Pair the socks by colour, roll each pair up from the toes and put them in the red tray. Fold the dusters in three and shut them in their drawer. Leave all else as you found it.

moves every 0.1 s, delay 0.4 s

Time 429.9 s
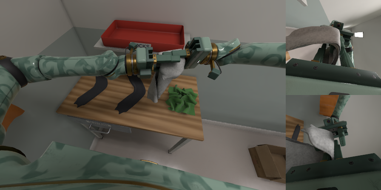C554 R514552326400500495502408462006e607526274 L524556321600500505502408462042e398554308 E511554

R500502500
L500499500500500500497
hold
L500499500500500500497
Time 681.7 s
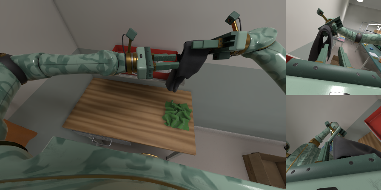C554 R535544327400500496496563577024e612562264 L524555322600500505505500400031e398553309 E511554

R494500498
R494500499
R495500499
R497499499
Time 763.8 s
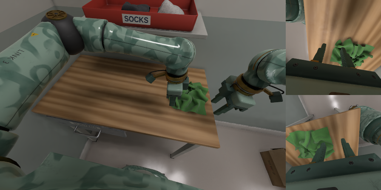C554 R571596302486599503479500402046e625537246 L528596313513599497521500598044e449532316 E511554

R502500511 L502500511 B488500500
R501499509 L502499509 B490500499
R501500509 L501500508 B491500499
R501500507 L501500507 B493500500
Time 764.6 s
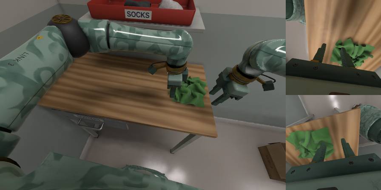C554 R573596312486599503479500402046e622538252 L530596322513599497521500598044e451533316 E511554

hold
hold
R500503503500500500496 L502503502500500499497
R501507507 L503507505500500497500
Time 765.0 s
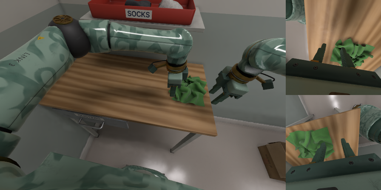C554 R573596312486599503479500402046e622538252 L530596323513599497520500598044e451533316 E511554

R502511510500500500495 L505511508499500495497
R502513513 L507513510499500494500
R502514514500500500495 L508513511499500494497
R502514514 L508513511499500494500
R502514514500500500495 L507514510499500494497
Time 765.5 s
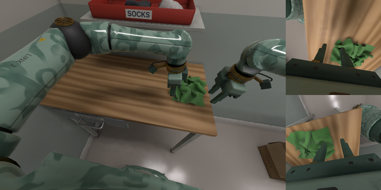C554 R573598314486599503479500402036e621539254 L531598324516599497521500598038e451537316 E511554

R502513514 L507514510500500494500
R502511512501500499495 L506511509500500495497
R502508508 L504508506500500496500
R501504504 L502504503500500498497
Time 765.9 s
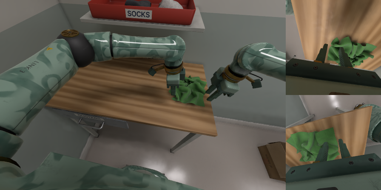C554 R574605320486599502479499402026e617543258 L534604329524597494521500598032e451544316 E511554

L501501501
L500500499500500500497
hold
hold
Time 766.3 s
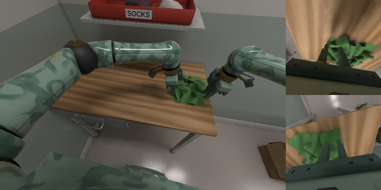C554 R575609325487599503479500402022e615545261 L536609332530595494521500598026e451548315 E511554

L500499500
R500502500500500500497 L502501499500500501497
R499506501 L504505497501500504500
R499511501500500501497 L506509495502500507497
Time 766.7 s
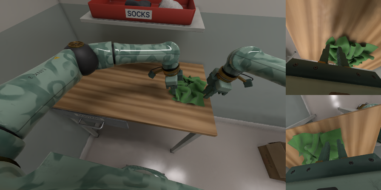C554 R575609325487599503479500402022e615545261 L537609332530595494521500598023e451548315 E511554

R499514501 L507512495502500509500
R499515501500500500497 L506515496502500509497
R498516500 L504516497502500508500
R498514500500500500497 L503516498502500507497
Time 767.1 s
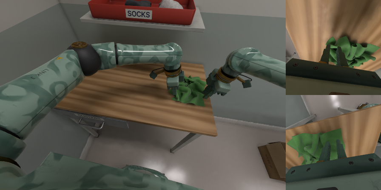C554 R575612326486599503479500402015e615547261 L538611331525597495521500598017e456548314 E511554

R499512499 L502514498501500505500
R499508499500500500497 L501509498501500503497
L500503499
R500500500500500500497 L499500500500500500497
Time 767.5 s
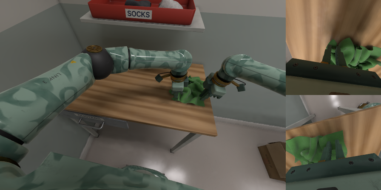C554 R575618326486599503479500402009e614550262 L540618330513599497521500598011e465550310 E511554

L499500500500500500500
hold
hold
R499500499
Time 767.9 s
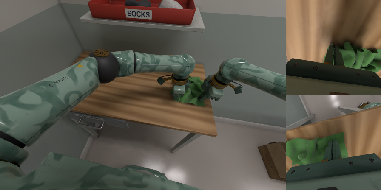C554 R575621326486599502479499402000e613551262 L540620330511599498521500598002e467551309 E511554

L500500499500500500507
R499501500
R500501500 L500501499
R500501500 L500501500
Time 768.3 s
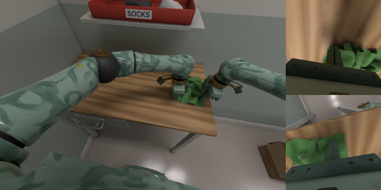C554 R575621326486599502479499402000e613551262 L540621330511599498521500598002e467551309 E511554

R500501499
R499501499 L500501499
hold
R499500500
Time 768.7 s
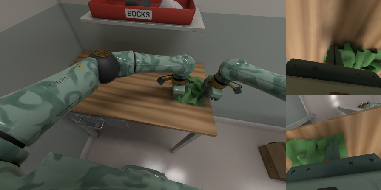C554 R575621326486599502479499402000e613552262 L540621330511599498521500598002e468551309 E511554

R500500500
hold
hold
hold
R500500500 L500500500500500500511
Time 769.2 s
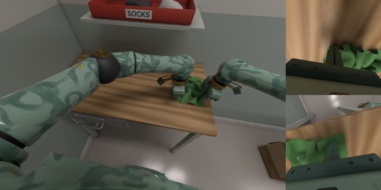C554 R575622326486599502479499402000e613552262 L541621330511599498521500598002e468551309 E511554

R499501500 L500500499
R499502499
R499503499 L499501499
L499502499
L500503499
R500502499
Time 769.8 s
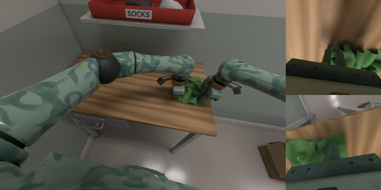C554 R575622326486599502479499402000e613552262 L541621330511599498521500598013e468551309 E511554

L500502500
L500502500
hold
R499501499 L500501499
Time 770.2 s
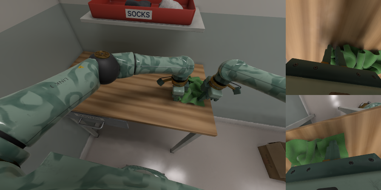C554 R575622326486599503479500402000e613552262 L540622330511599498521500598013e468552309 E511554

R499501498 L498502499500498500500
R498502497 L495501498500497500500
R498502495 L492501496500496500500
R497501494 L490502496500494500500
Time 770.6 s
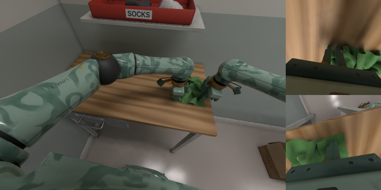C554 R575622326486599503479500402000e613552262 L541623330511599498521500598013e468552309 E511554

R497501493 L489502495500493501500
R496501492 L487502495499492501500
R496502492 L486502494499492500500
R496502492500500500500 L485502494500492500500
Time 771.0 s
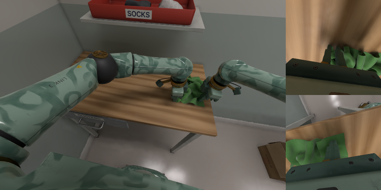C554 R574622325486599503479500402000e613552262 L539623329511599499516500599013e464552311 E511554

R496501492 L485503494500491501500
R496501491 L485503494499491501500
R496501492 L485503494499491501500
R496501492 L485503494500492501500
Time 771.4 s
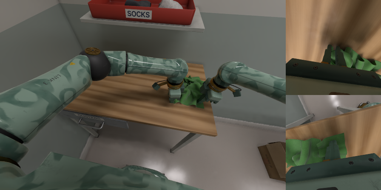C554 R573622323486599503479500402000e614552260 L534623327512599500505500600013e458550313 E511554

R496502492 L485503494500492501500
R496501492 L485503494499491501500
R496501491 L485503494499491501500
R496502491 L485503494499491501500
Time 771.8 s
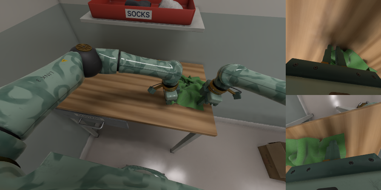C554 R571622320486599503479500402000e615552259 L528623324511599501492500600013e452549315 E511554

R496501492 L485503494500492501500
R496501492 L485503494500492501500
R497502492 L485503494499492501500
R497502492 L485503494499492501500
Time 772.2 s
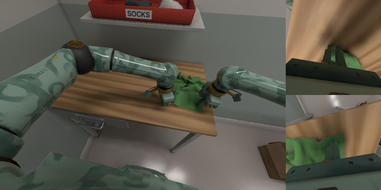C554 R569622317486599503479500402000e616552257 L523623322511599502480500598013e447547316 E511554

R497501493 L487503495500493501500
R497501494 L490503496500494501500
R498502495 L492503497500496500500
L494503498500497500500
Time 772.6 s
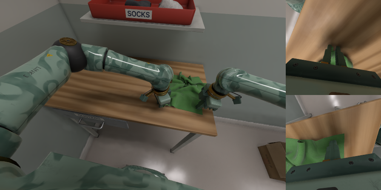C554 R568622314486599503479500402000e617552256 L517623320510599503469500595013e442546317 E511554

R499502498
R499502498 L497503499
hold
hold
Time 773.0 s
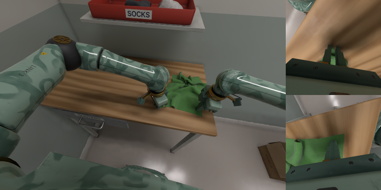C554 R567622312486599503479500402000e618552256 L514623319511599505462500592013e440545317 E511554

L499499500499502501500
L500495500499505501500
L502491501500508501500
L503489502500511501500
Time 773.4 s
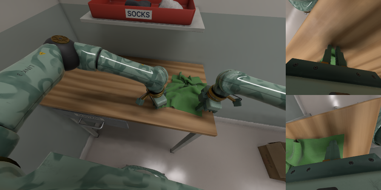C554 R567622312487599503479500402000e618552256 L514623319511599505461500592013e439545317 E511554

L504491503500513501500
L504494504500515500500
L504496505500515500500
L505497506500515500500
